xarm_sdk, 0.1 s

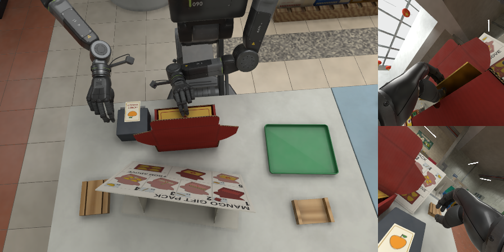R 417 -380 162, 57 0 -82, 82 0 57, 13, tips 15 33 124, 24 61 126, 6 61 125, -10 41 66, -21 39 60. L 396 -122 105, 94 21 -28, -28 -3 -96, 8, tips 14 -35 123, 23 -58 124, 7 -59 125, -10 -43 56, -22 -42 51. Base. Camera 799 -111 894, -40 0 -92, 8 100 -3
right.set_servo_cartesian([416.7, -380.5, 161.6, 145.0, 0.0, 89.9])
right.set_gripper_position(113)
right.move_thumb(14.7, 33.2, 124.4)
right.move_index(24.3, 61.3, 125.9)
right.move_middle(6.1, 60.5, 125.3)
right.move_ring(-9.8, 40.7, 65.6)
right.move_little(-21.4, 38.7, 59.7)
left.set_servo_cartesian([396.2, -121.9, 104.6, -106.4, 2.0, -77.9])
left.set_gripper_position(72)
left.move_thumb(14.4, -35.4, 123.2)
left.move_index(23.2, -58.4, 124.3)
left.move_middle(6.6, -58.6, 125.0)
left.move_ring(-10.1, -43.1, 55.6)
left.move_little(-21.8, -41.6, 50.7)
base.move(0.0, 0.0, 0.0)

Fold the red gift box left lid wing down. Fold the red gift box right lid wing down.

right.set_servo_cartesian([416.7, -380.5, 161.5, 145.0, 0.0, 89.9])
right.set_gripper_position(114)
right.move_thumb(14.7, 33.3, 124.4)
right.move_index(24.3, 61.5, 125.9)
right.move_middle(6.1, 60.2, 125.3)
right.move_ring(-9.8, 40.8, 65.6)
right.move_little(-21.2, 38.7, 59.7)
left.set_servo_cartesian([394.7, -121.7, 104.9, -106.4, 2.0, -77.9])
left.set_gripper_position(74)
left.move_thumb(14.6, -36.1, 123.2)
left.move_index(23.3, -58.7, 124.3)
left.move_middle(6.6, -57.9, 125.0)
left.move_ring(-10.4, -42.6, 55.6)
left.move_little(-21.3, -41.5, 50.7)
base.move(0.0, 0.1, 0.0)
